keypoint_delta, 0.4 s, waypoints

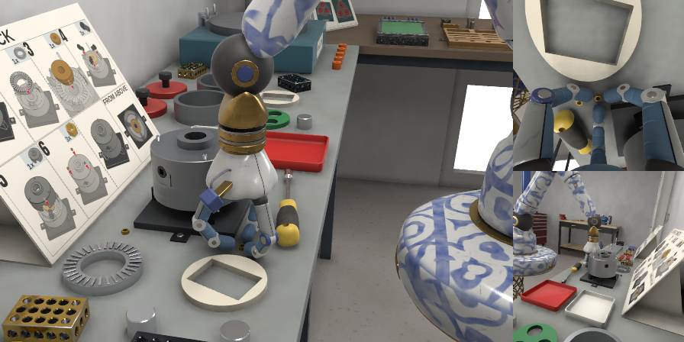R -18 424 660, -1 100 0, -61 0 79, 19, tips 0 -18 133, 15 9 133, -15 9 133. Base. Camera 426, 0 42 91, 100 0 0

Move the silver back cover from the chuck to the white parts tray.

R500491500503500496497500503t500498500i503501500m497501500 B500500500
